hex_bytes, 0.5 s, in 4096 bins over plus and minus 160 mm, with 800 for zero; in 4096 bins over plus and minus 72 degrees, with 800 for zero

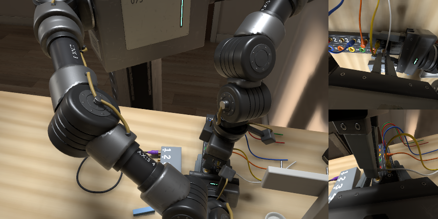R 123 554 399, 19 26 95, 98 0 -19, 60. L 105 520 376, -19 98 7, -37 0 -93, 11. Base. Camera 586, 0 68 73, 100 0 0

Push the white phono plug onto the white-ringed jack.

8008008008008008008C182B80688880980680AFF9800800800
